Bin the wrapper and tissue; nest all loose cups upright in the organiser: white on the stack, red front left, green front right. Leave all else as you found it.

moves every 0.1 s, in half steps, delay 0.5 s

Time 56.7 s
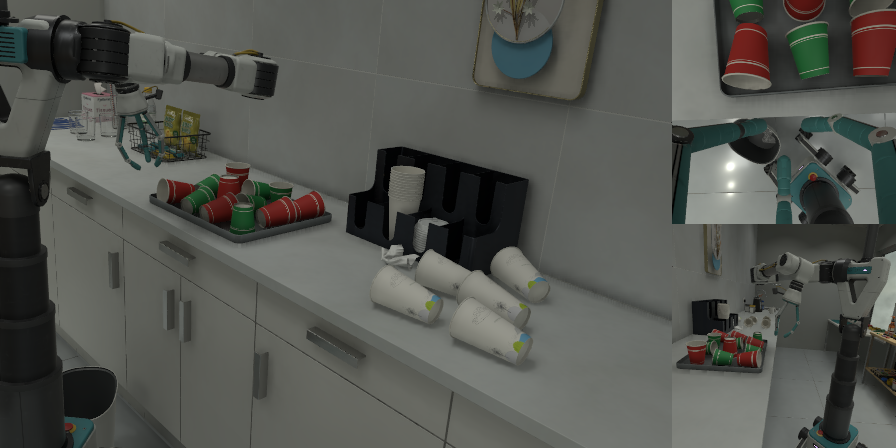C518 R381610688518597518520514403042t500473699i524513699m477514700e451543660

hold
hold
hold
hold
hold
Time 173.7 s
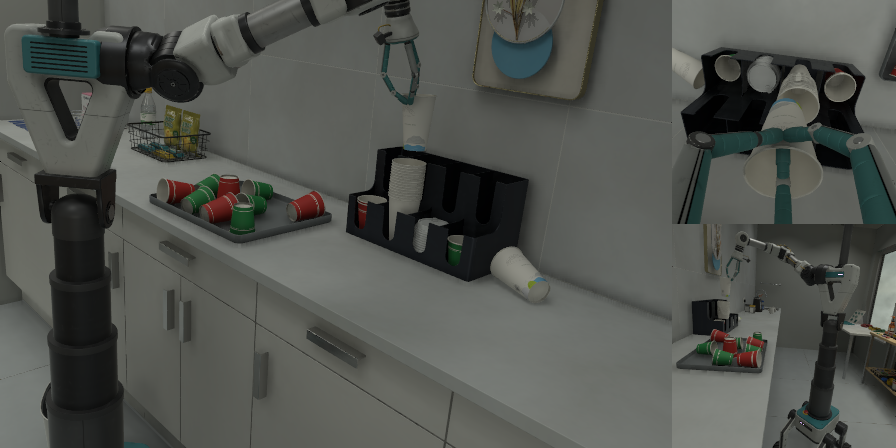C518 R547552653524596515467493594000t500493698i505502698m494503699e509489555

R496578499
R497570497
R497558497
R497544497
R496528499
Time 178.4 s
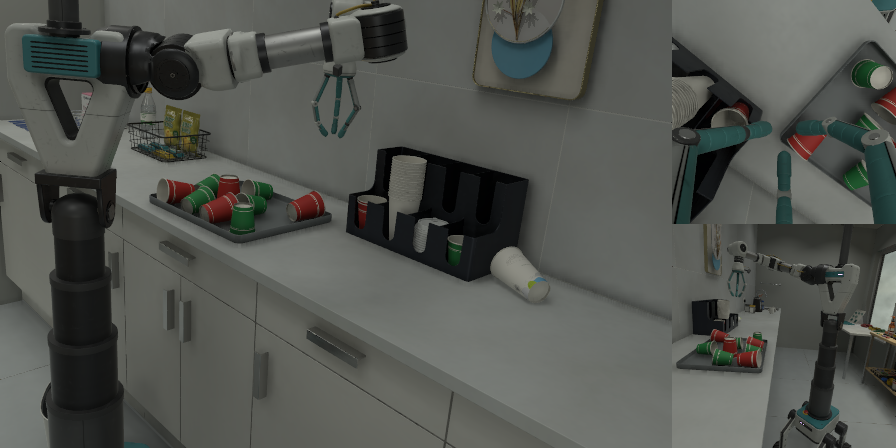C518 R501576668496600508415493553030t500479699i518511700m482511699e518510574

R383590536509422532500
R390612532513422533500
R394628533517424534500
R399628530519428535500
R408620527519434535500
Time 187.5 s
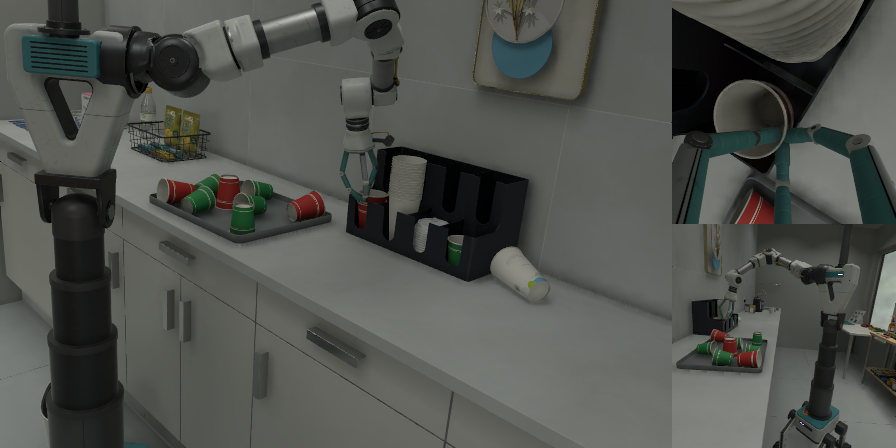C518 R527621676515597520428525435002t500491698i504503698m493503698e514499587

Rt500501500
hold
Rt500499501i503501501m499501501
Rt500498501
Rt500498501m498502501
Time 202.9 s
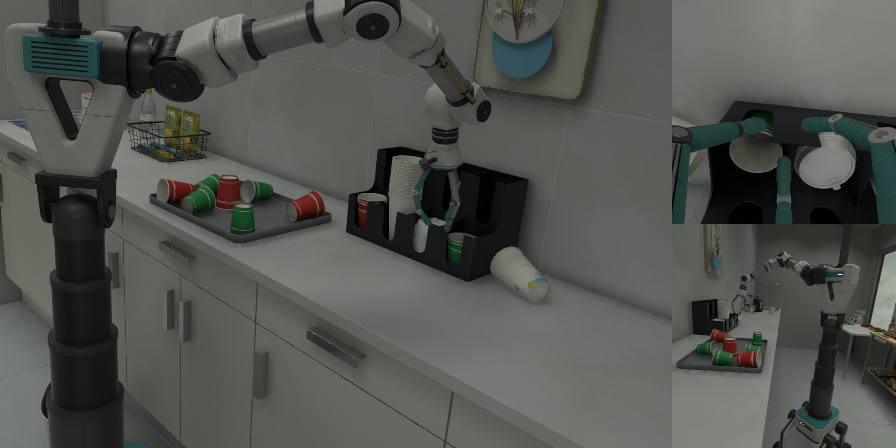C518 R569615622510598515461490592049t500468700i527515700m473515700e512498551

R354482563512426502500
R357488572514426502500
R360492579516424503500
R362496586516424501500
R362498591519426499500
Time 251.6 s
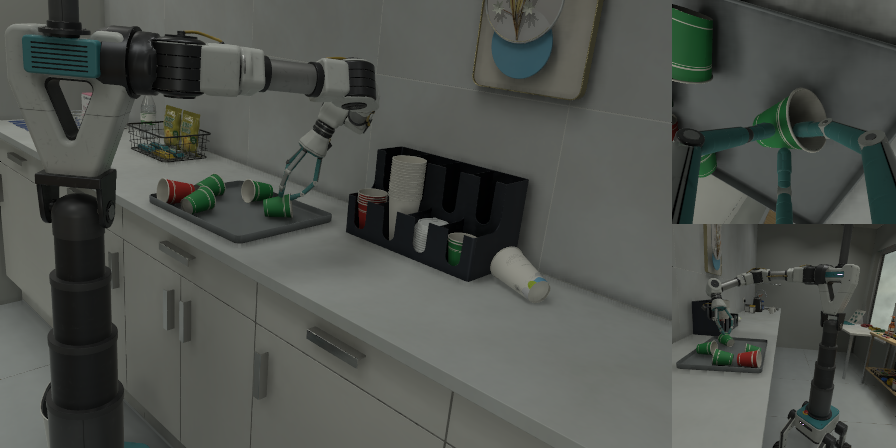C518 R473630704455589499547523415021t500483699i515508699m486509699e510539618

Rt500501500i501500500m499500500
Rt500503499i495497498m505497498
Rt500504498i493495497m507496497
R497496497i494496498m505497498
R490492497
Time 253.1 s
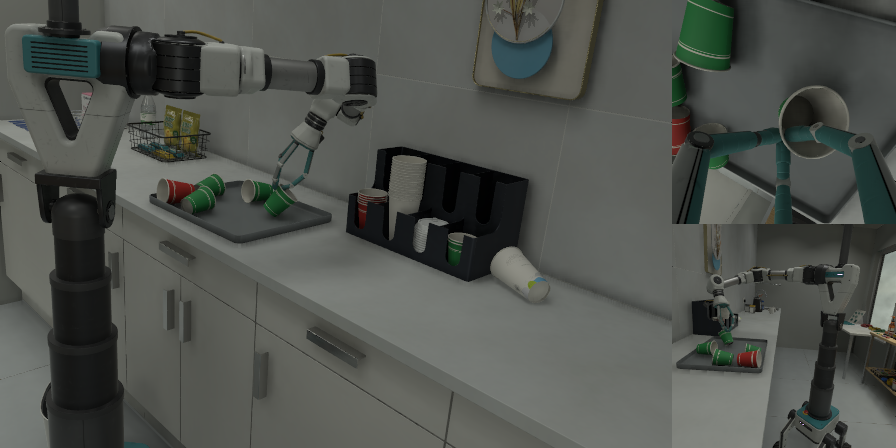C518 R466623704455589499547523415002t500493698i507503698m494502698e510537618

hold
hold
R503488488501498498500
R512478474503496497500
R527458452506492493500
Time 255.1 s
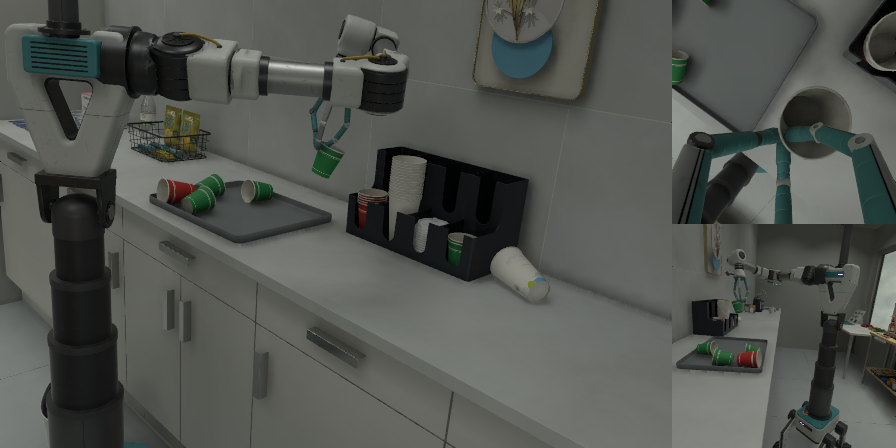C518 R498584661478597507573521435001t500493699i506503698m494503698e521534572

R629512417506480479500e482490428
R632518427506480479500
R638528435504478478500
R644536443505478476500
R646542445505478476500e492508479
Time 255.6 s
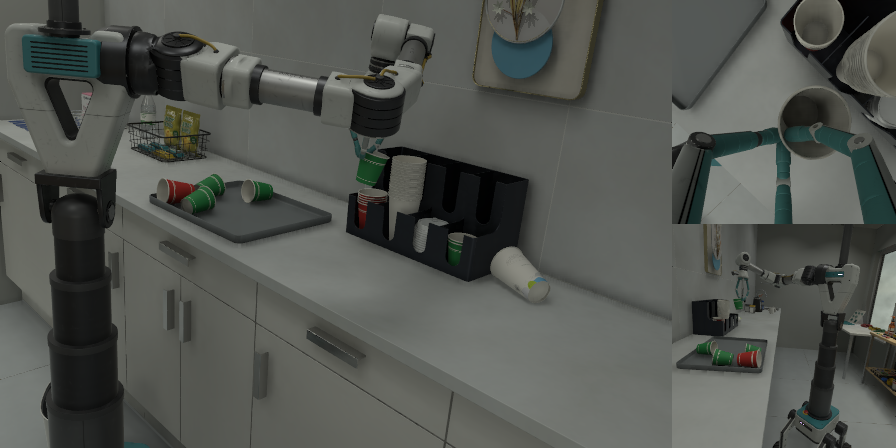C518 R525584642489599510584514448001t500493699i506503699m495502698e519541553

R643546449503480476500e495508488
R629550453502482480500e497508495
R608556461501484482500t500502499i496498499m504499499e500506500
R575564472502488486500t500504499i495497498m505498498e498514499
R547572483t500503499i496498499m504498499
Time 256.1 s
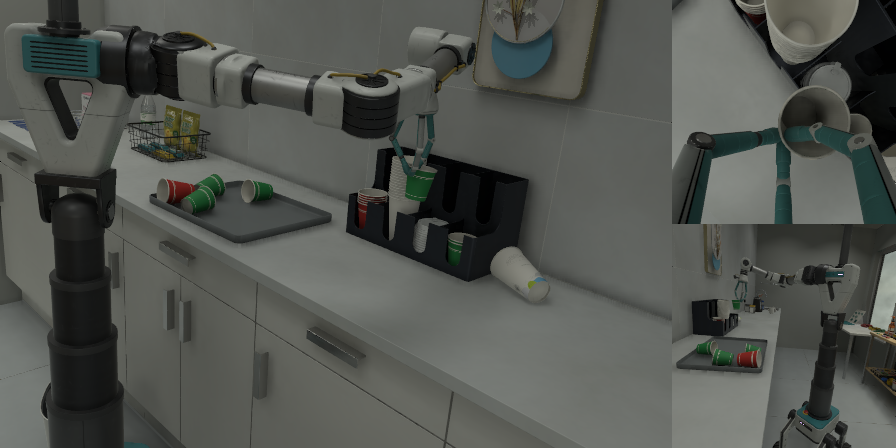C518 R555590628502599513592504461001t500493699i506503699m495502698e515540540

R523578492t500502500i497498499m503499499
R507582496
R500578500
R496572499501500498500e500520506
R496558499e502520509
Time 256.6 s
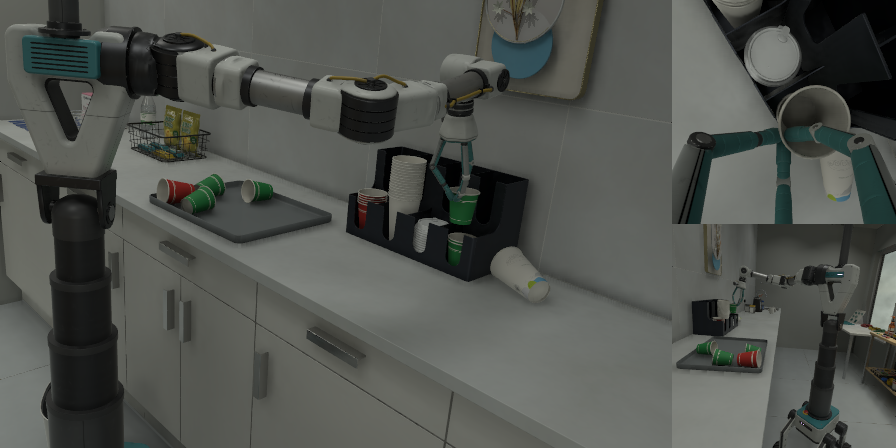C518 R579601619512598516596493472000t500494698i506503699m495503698e514542538

R496544499e502518509
R496530501e503506509
R496518501t500501499i498498499m502499499e503502509
Rt500501500i499499500m501500500
R494500498t500499500i501500500m499500500
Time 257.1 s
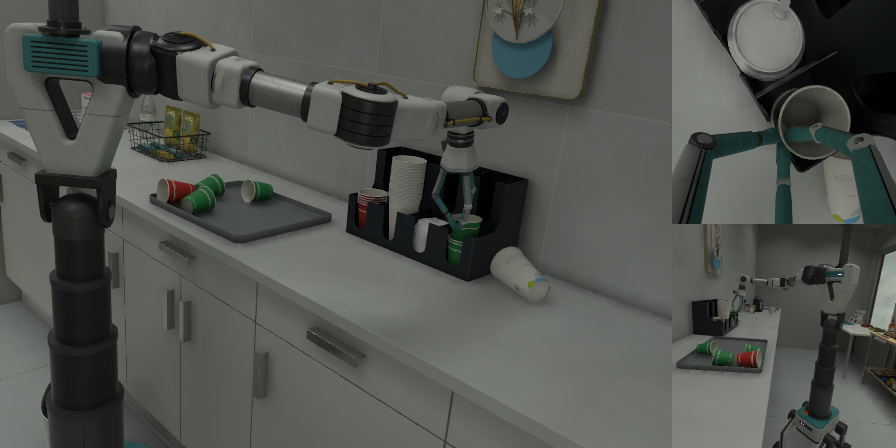C518 R581618619513598516596491472000t500493699i506503699m495503698e514544537

Rt500499500i501501500m499501500
R495498496
Rt500499500
Rt500496500i503502500m497502500
Rt500494500i504503500m494504500
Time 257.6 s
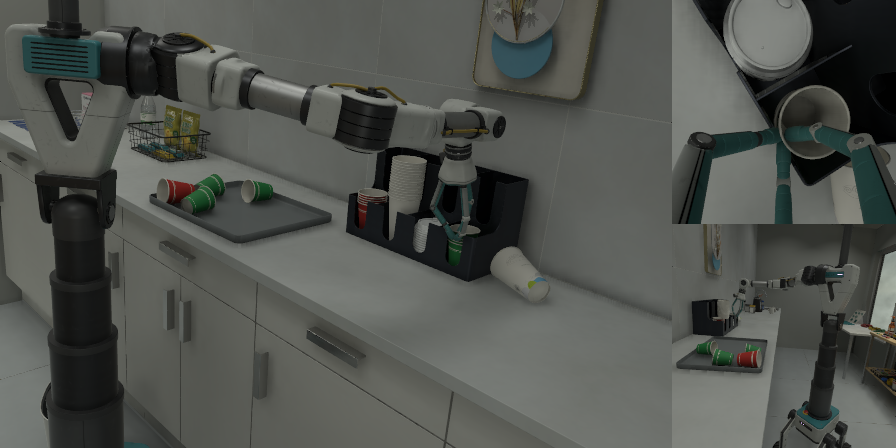C518 R581623619514598516596491472001t500493699i507504699m494503698e514546537

Rm495503501
Ri502501500
Rt500499501
hold
hold
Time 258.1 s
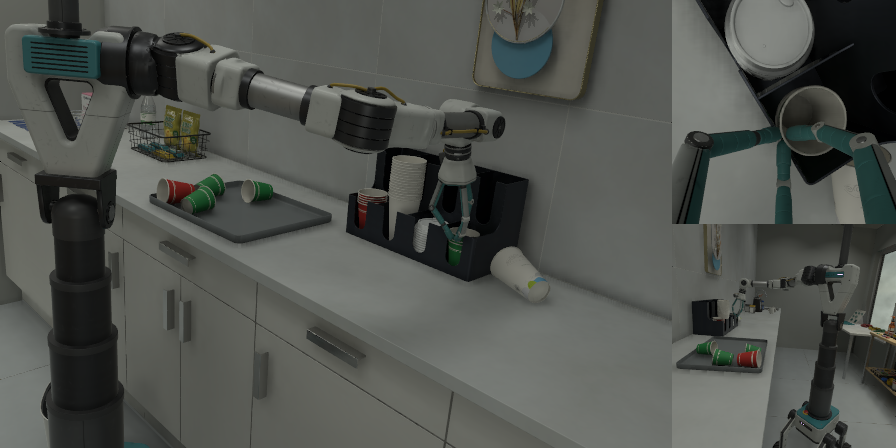C518 R581623618514598516596491472008t500490699i509505699m492504698e513546537

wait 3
R496496501
hold
hold
R496490501
R496482501
R494464500500502500500
R491446502500504500500t500498499i503502500m498502500
R474434509502508501500t500493499i507504500m494504500e500496500
R452430521504512499500t500493500
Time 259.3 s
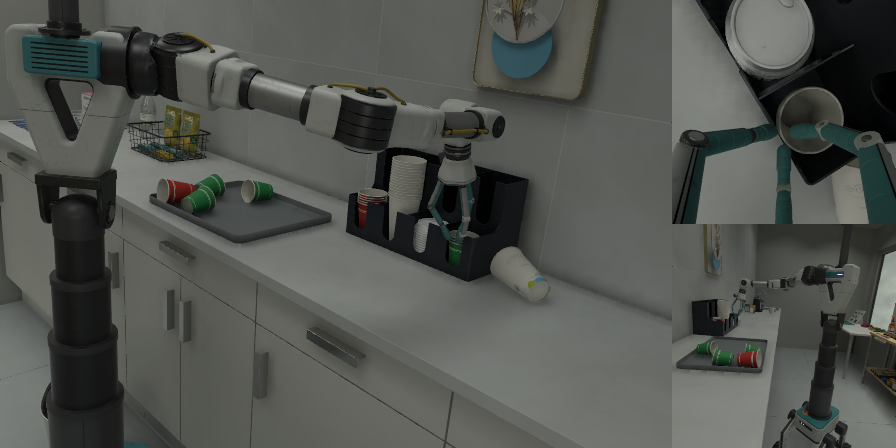C518 R581623618514598516596491472016t500486700i512507699m488507699e513546537

R418440538504516499500m496502500
R387454552504520499500e497498491
R360474565506524500500e499500498
R345486573506526500500e501504502
R336494574508526500500e506500514
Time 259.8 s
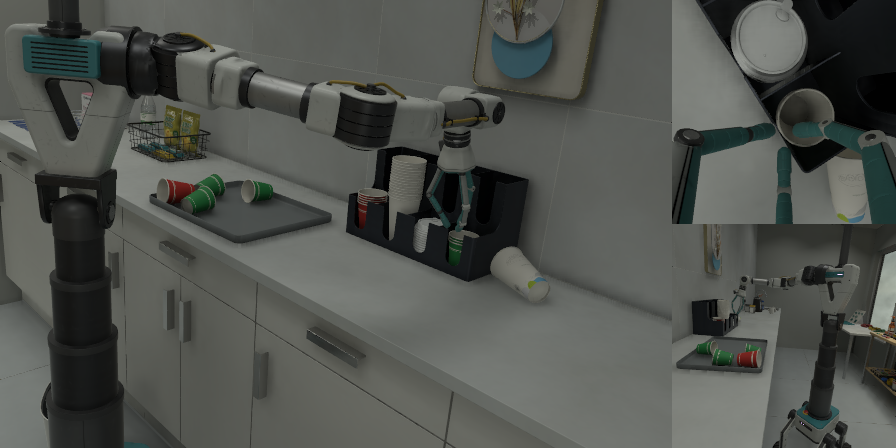C518 R579615619514598517595491470025t500481699i516510699m484509699e513544536

R333498576508524500500e512498529
R331498577508524502500e518494543
R333498578508524502500e525488557
R333498578510526503500e527486577
R333498576510526501500e530480590
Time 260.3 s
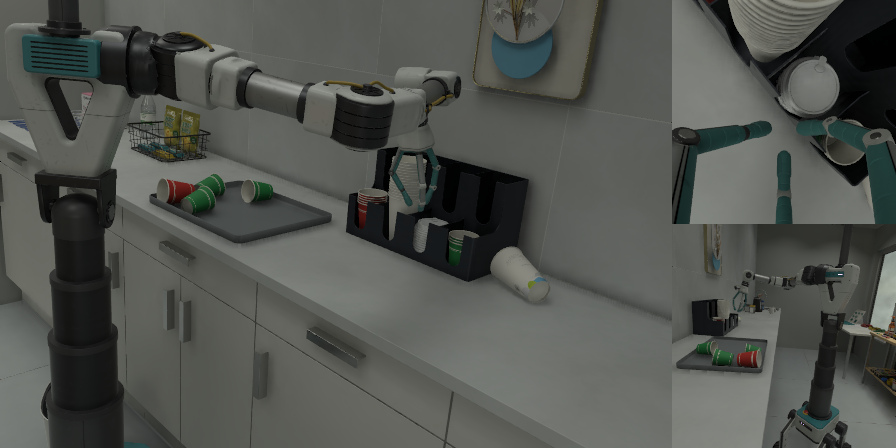C518 R555608631518597518589492455030t500478700i519511699m482511699e512544533

R333498576510526501500e530476611
R334498574508524500500
R335498576508524502500
R335498576510524503500
R333498576510526503500
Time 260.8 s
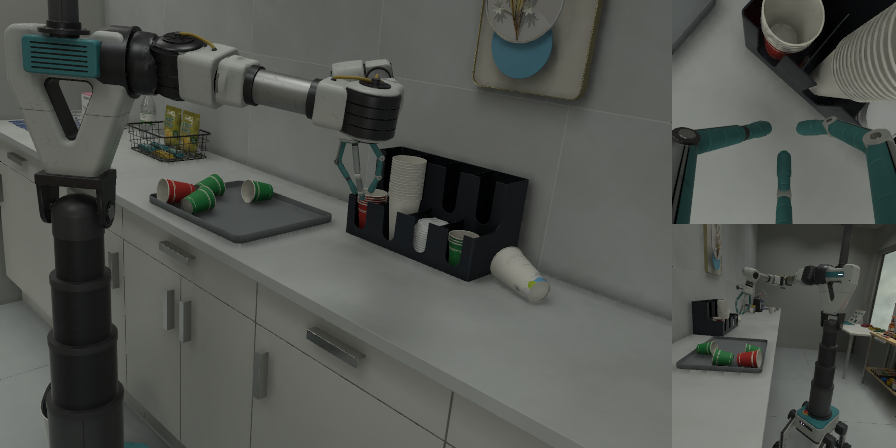C518 R521608647521596520580495440030t500478700i519511699m482511699e516542542

R334498574510526503500
R334498574510524501500
R334498574510524501500e437460698
R332498573512524502500e418466693
R332498573512524502500e399474685
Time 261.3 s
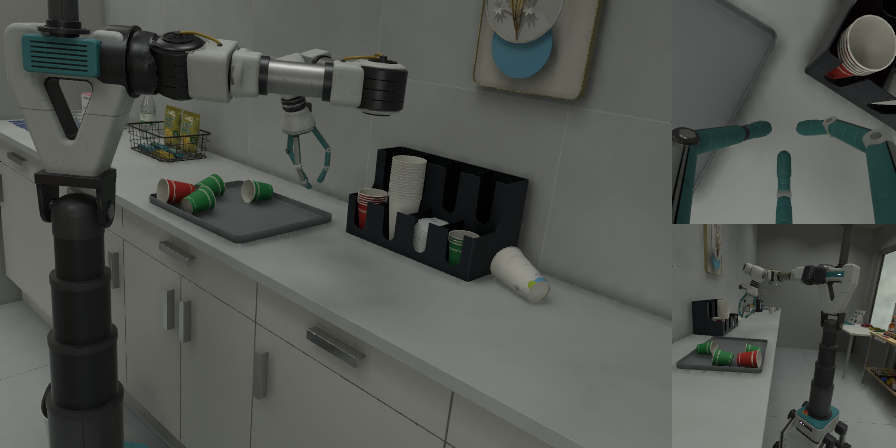C518 R489608663525594522568499427030t500478700i519511699m482511699e521535572

R334496574512524502500e387482669
R334498574512524503500e375492655
R335498572512524503500e365496639
R335498572512524503500e357498624
R335498572512522502500e350504610
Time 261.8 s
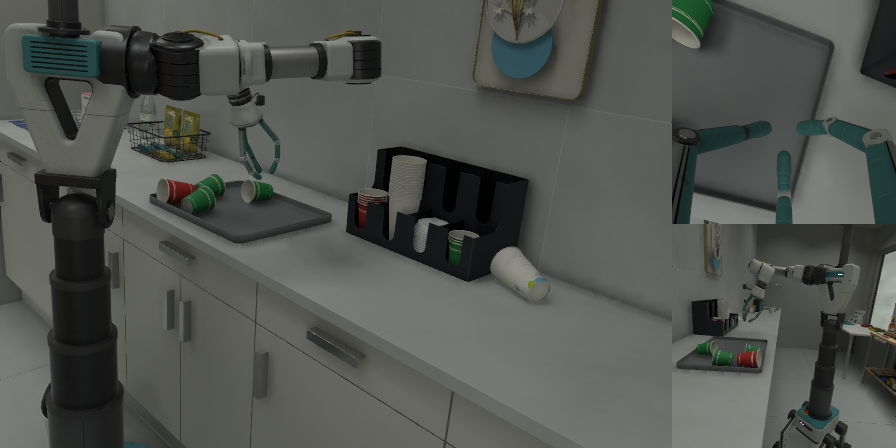C518 R455608679529593524555505416030t500478700i519511699m482511699e512525615

R337498572512522502500
R338500573514522502500
R344504568514522502500
R363516559514520502500
R388524548512518503500
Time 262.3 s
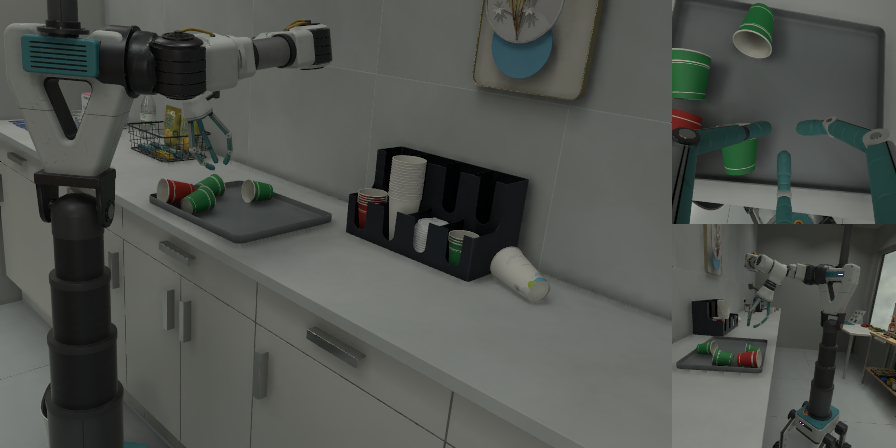C518 R422608695532591525539512409030t500478700i519511699m482511699e484522648

R424528532510514503500
R455528518508510502500
R479518506
hold
R496502499
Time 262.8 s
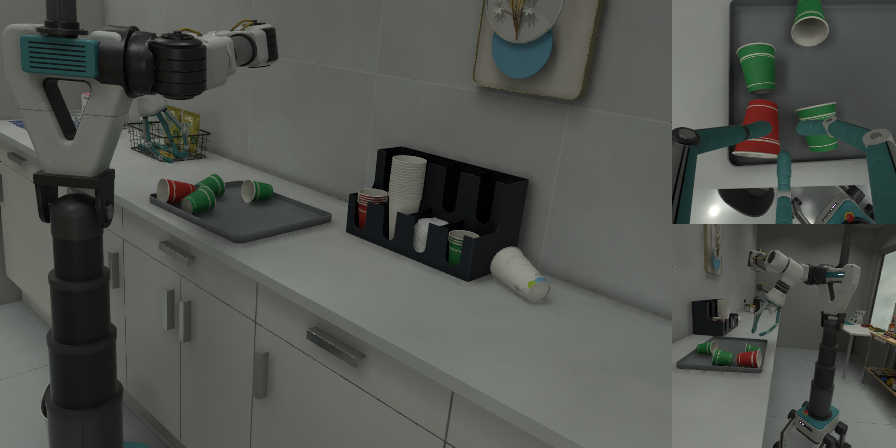C518 R391609710536589527524519405030t500478700i519511699m482511699e452525665

hold
hold
hold
hold
hold
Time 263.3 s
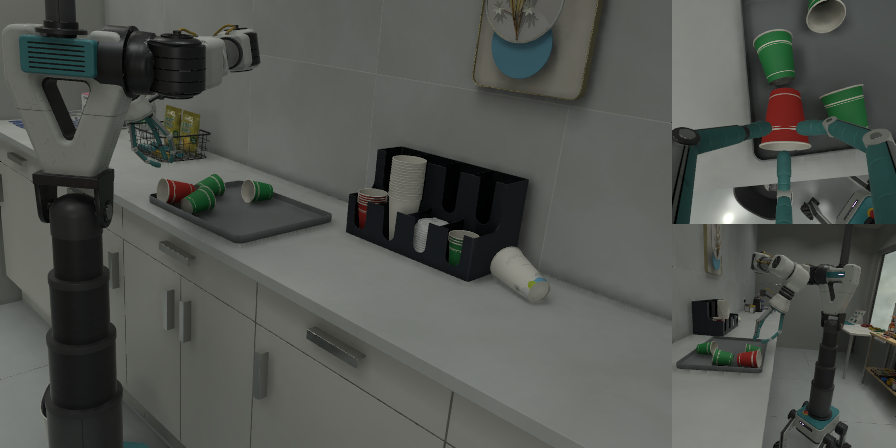C518 R384614714536589529519523405030t500478700i519511699m482511699e441529668

R499498496
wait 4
R499504498
R499514498
R501530498
R500542500500502500500
R502548501
R504550501
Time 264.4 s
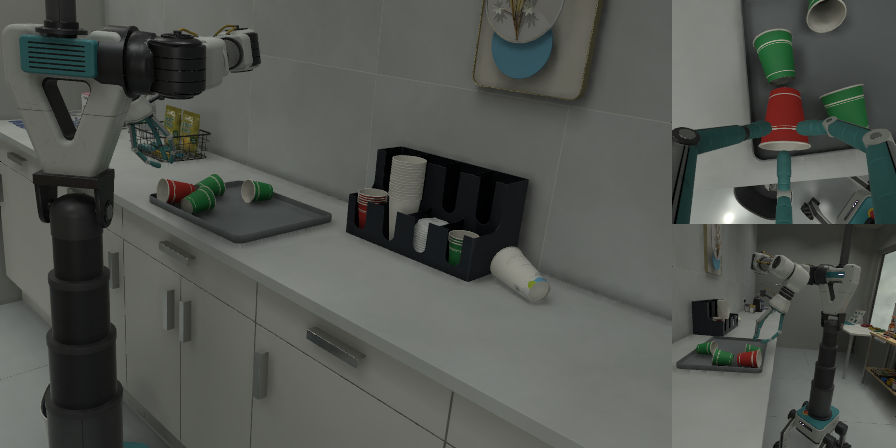C518 R384614714536589529519523405030t500478700i519511699m482511699e441529668

R505542504
R509534505
R510522507
R508512507
R505502504
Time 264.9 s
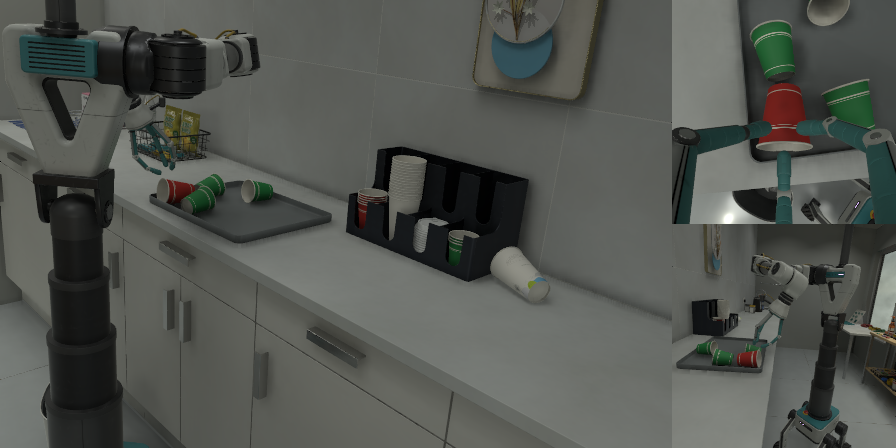C518 R384620714536589528518523404030t500478700i519511699m482511699e440533668

hold
hold
Rt500503500i498499500m502499500
Rt500505500i496498500m504498500
Rt500505500
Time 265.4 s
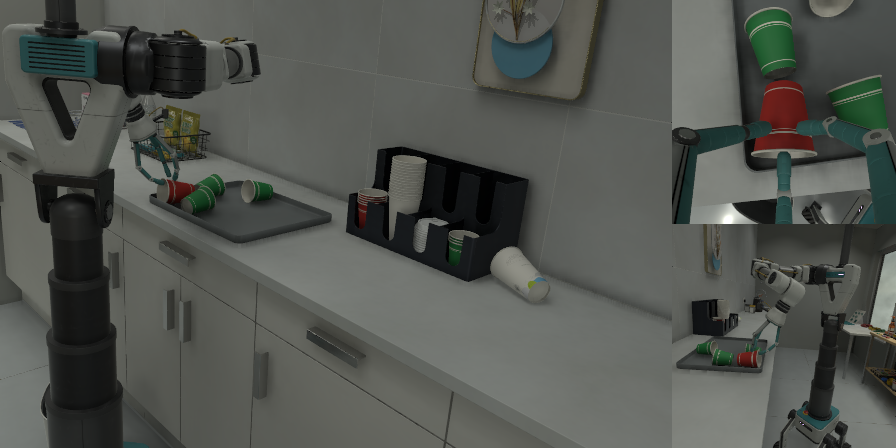C518 R386627715536589528518523404030t500478700i519511699m482511699e441537668

Rt500505500i496498500m504497500
Rt500505500i496498500m504497500
Rt500505500i496498500m504497500
Rt500505500i497498500m504498500
Rt500505500i497498500m504498500
Rt500505500i497498500m504498500
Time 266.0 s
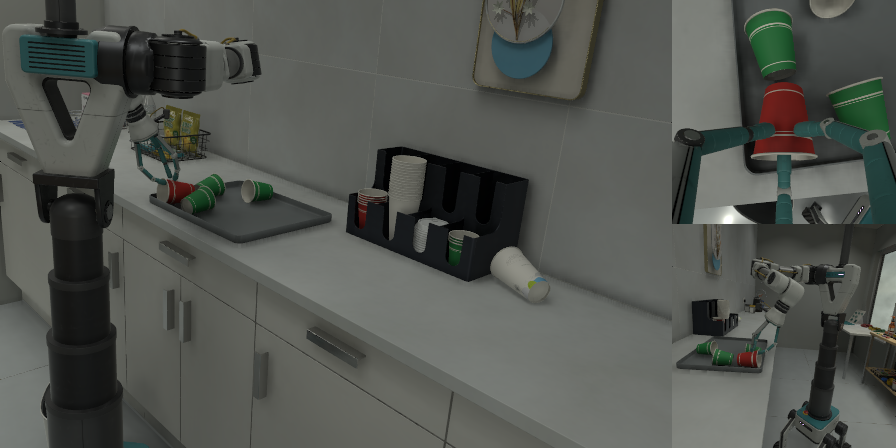C518 R387628715536589528518523404022t500483699i516509699m485509699e441537668

Rt500500499i496498500m501500500
Rt500503498i496498498m506496497
Rt500505498i494497497m508495496
R498498499
R502494501
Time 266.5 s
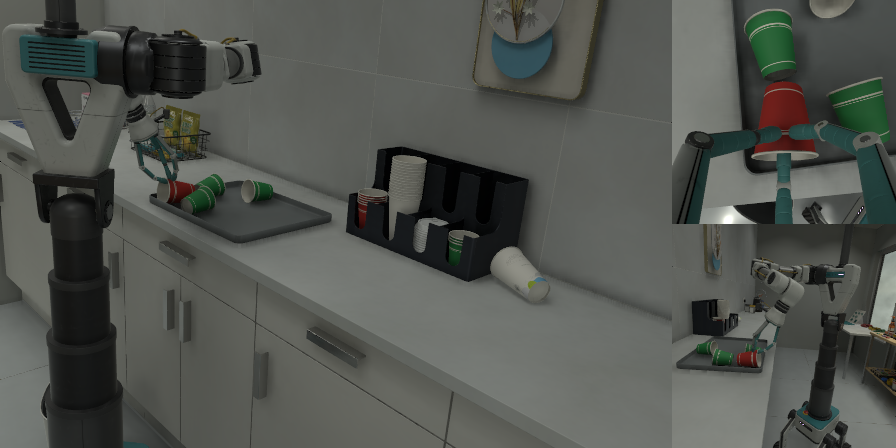C518 R387627715536589528518523404010t500491700i511506699m490506700e441537668

R507488506
R517476511
R526468518
R531464524
R532462524
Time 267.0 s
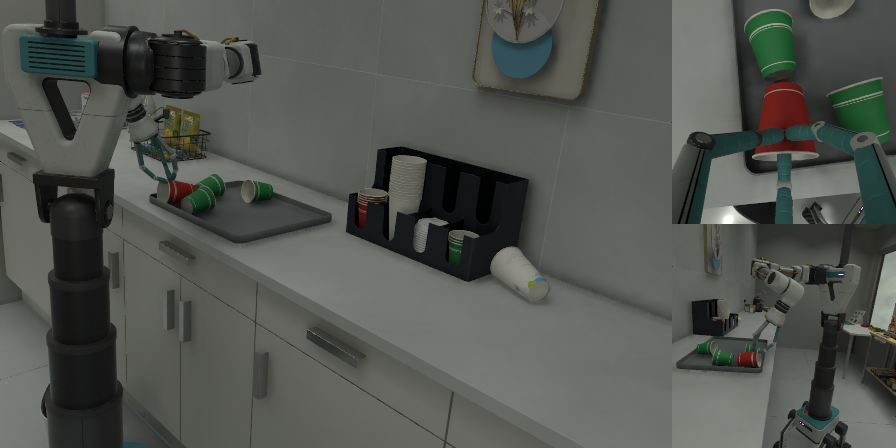C518 R387627715536589528518523404005t500493699i508504698m491506700e441537668

R525450520
R519438514i499500500m502498499
R508436507t500502500m502498500
R502446501
R500464500i498499500
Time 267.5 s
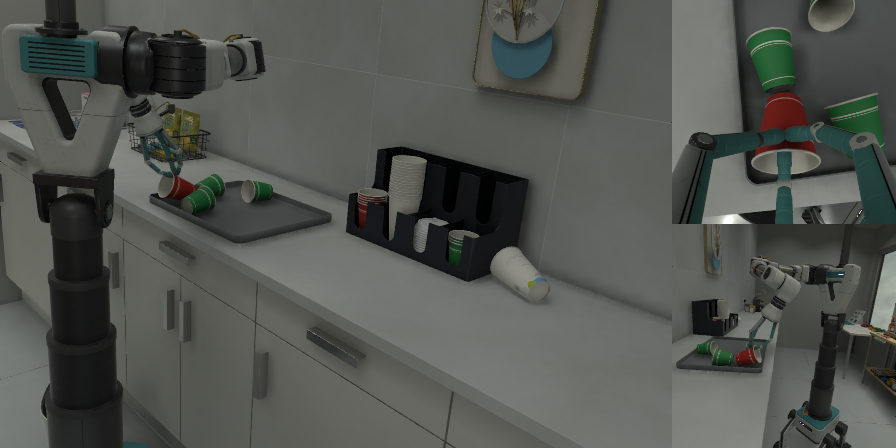C518 R391623718536589528518523404002t500495698i507503697m493505699e444534667

Ri497499500m504497499
Rt500503499
hold
Ri497499499
Rm504497498
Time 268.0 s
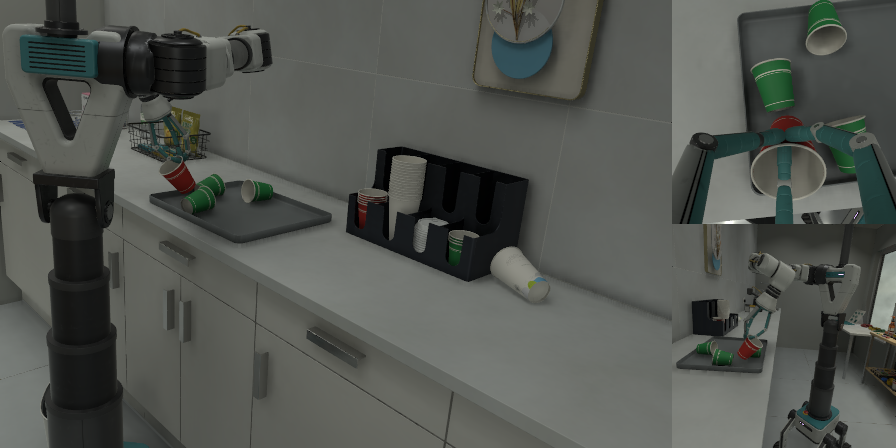C518 R395613722536589528518523404001t500495699i507504698m494504699e448528666

R499490498498498499500
R504476495497492497500
R514452494491484495500
R526422491485476494500
R537392488479466492500
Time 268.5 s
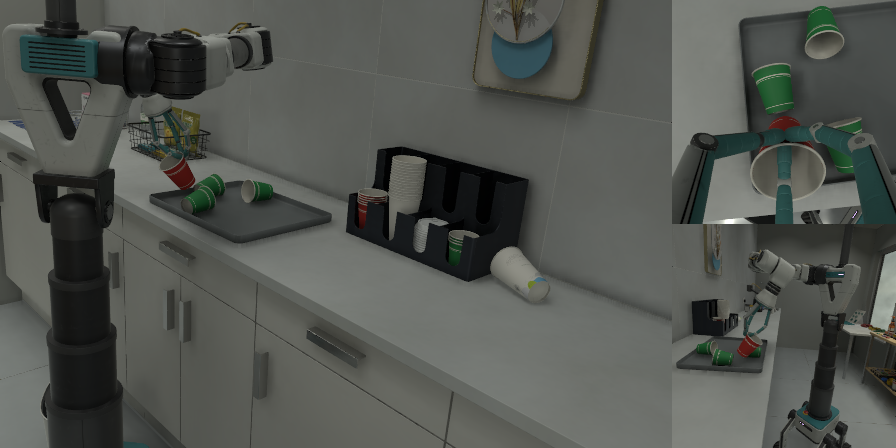C518 R395611722536589528518523404000t500495699i507503699m494504699e448527666

R546366485476458491500
R553352482472450490500e551418467
R558350482470448489500e553422463
R569366479470448489500
R585390475472448490500e569440452
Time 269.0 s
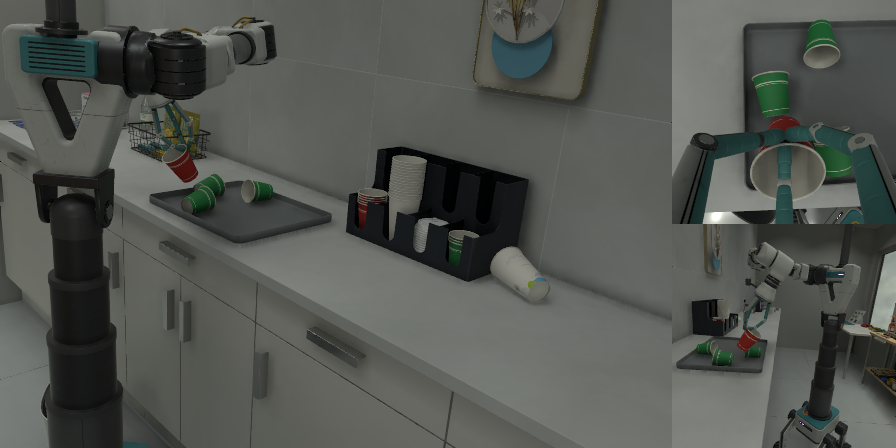C518 R398603721536589527527517405000t500495699i506503698m494504699e451524665

R609422470472446490500e587450440
R632452462471446491500e605468429
R649476457471444491500
R658490453471444493500
R662496452471444493500t500504499
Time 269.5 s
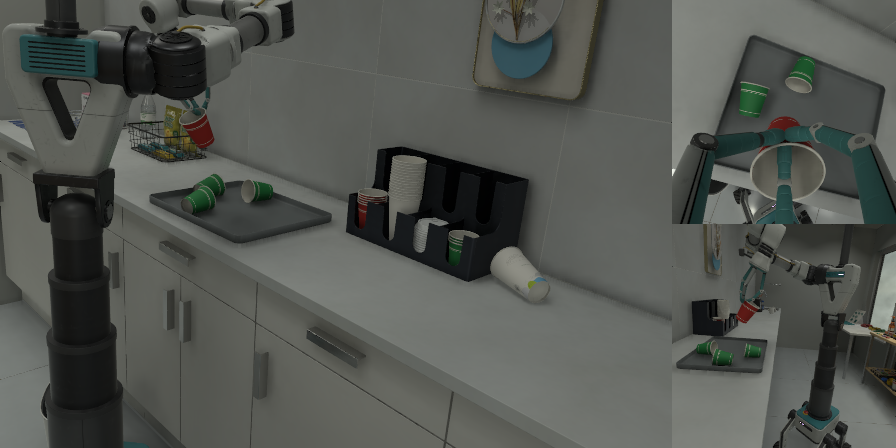C518 R410575717533592521559497419000t500495699i506503698m494504699e461509659

R662496452471444493500i496498498m505497498
R660498452471444493500t500505498i495498498m506496498
R660496454471442493500
R660496454472442496500e580526401
R660496454472442496500
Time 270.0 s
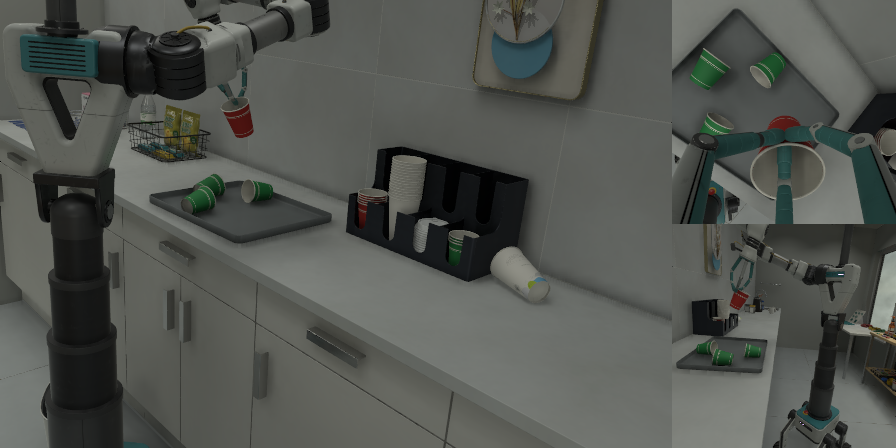C518 R438567709531594516584480450000t500495699i506503698m494504699e482503644

R660498454473444498500
R660498454473442498500
R657506455473442498500
R651518455473442500500
R637542459475442501500
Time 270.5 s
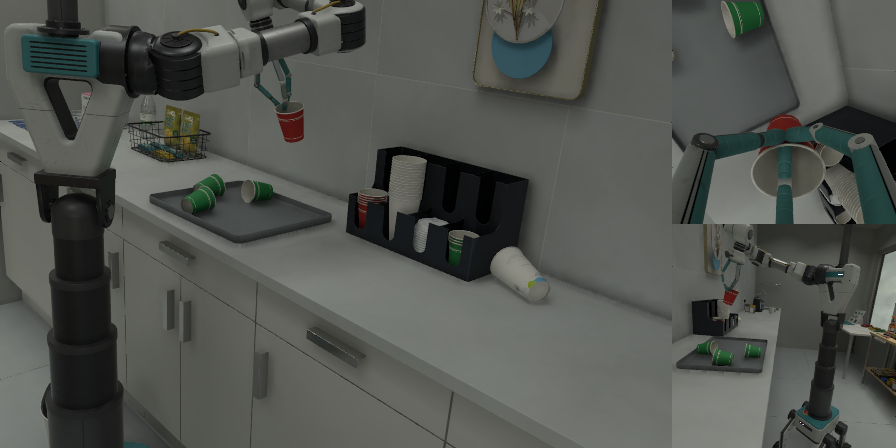C518 R472567700529595509596472492000t500496699i506503698m494504699e502509625

R619568464475442501500
R598594471477444501500
R578610477479450502500t500503499i497498499m504497498
R558614482483460501500e510532480
R539610487489472501500
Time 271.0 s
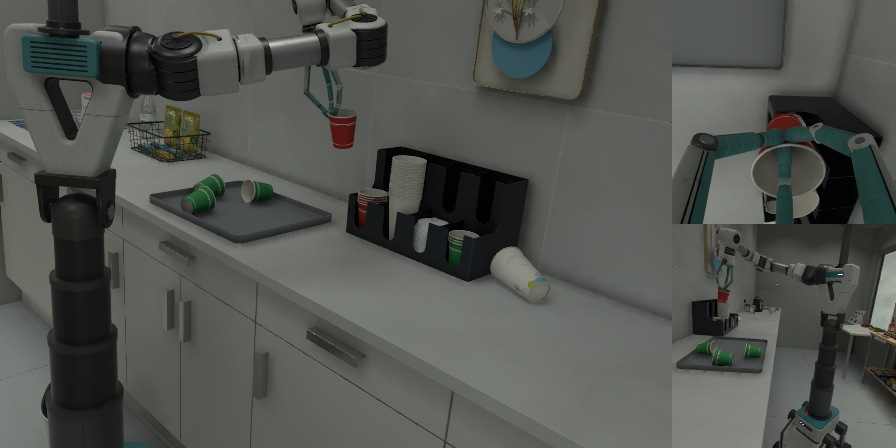C518 R504569690526596503590474535000t500496699i506503698m494504699e513515607

R522600490494482500500
R508592494
R501584496500496500500
R497576497
R496564499
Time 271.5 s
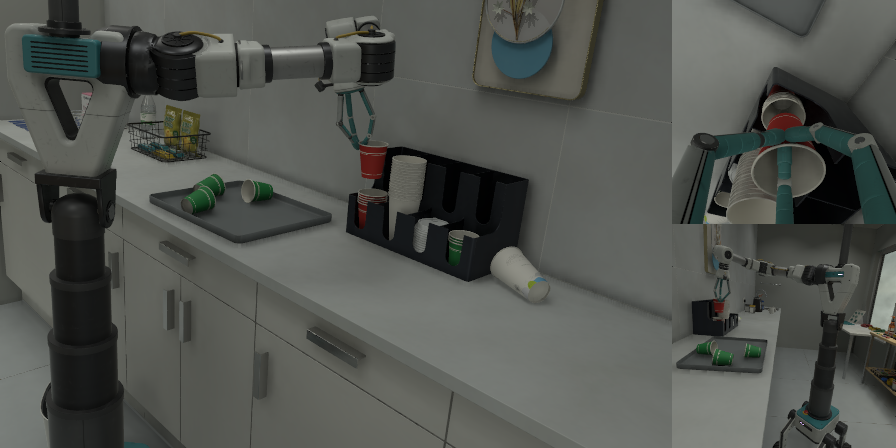C518 R523589685525597497572484567000t500495699i506503698m494504699e517523599

R497550497
R497536497
R497524497
R496512499t500501500i499499500m502498500
R496504499t500500501i500500501m501500500
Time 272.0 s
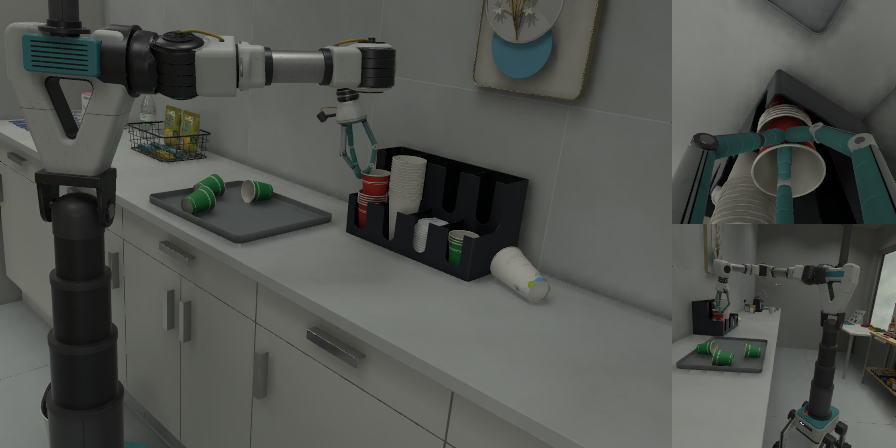C518 R525608684525597496568486572000t500495699i506503698m494504699e518527598

Rt500499500i501501500m499500500
Rt500498499i501501499m499501499
R497498497i501501499m498501499
Ri500500499
Rt500496500i501501500m498501500
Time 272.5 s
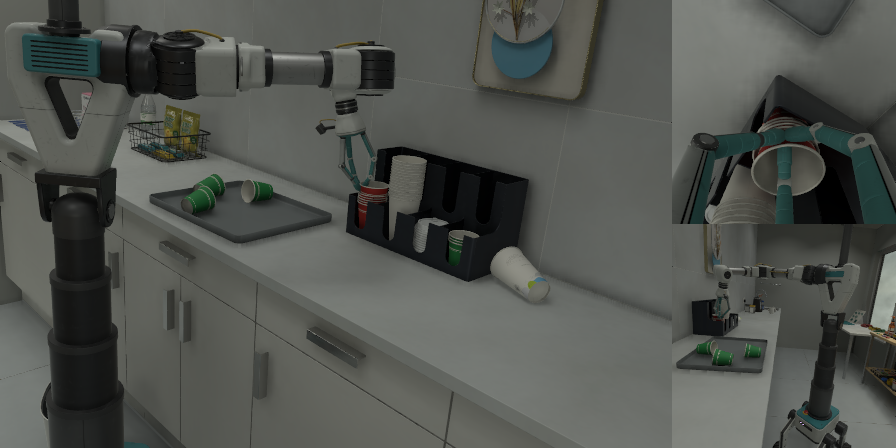C518 R525615684525597496568485572001t500495699i507503699m494504699e518529599

R494496498t500496501i502501501
Rt500494501i504502502m497501501
R494496498i504502501m497501501
hold
hold
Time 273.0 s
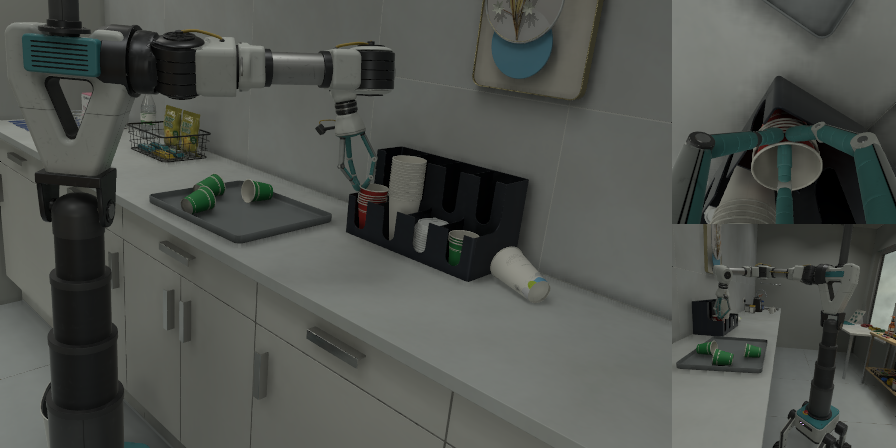C518 R525615684525597496568485572005t500493698i508504698m492506699e518529599

hold
R497490497
R496482499
R489470503502506499500
R478458510507516498500t500497500i502502500m497501500
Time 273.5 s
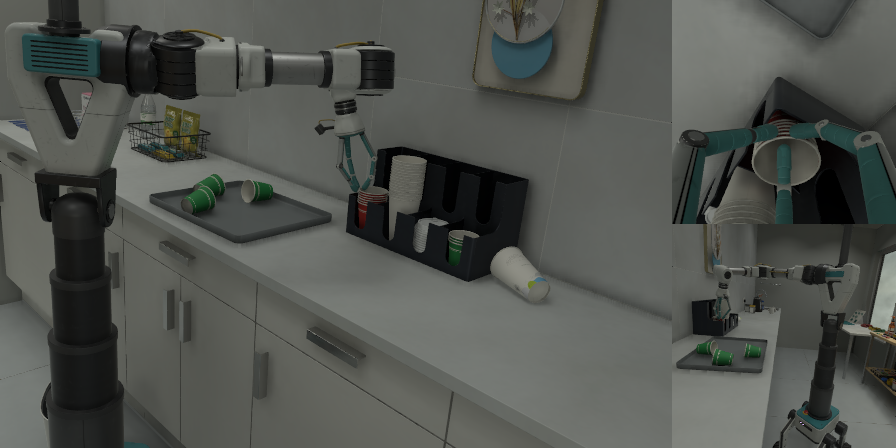C518 R524615684525597496568485572015t500486699i512507699m488507700e518529599

R456448522513532498500t500493500i506504500m493504500
R433444536521548498500
R407450552530566496500t500496500e482476545
R385460564536582498500e475474563
R370474574540592499500e470480574
R362484578544596500500e463486583
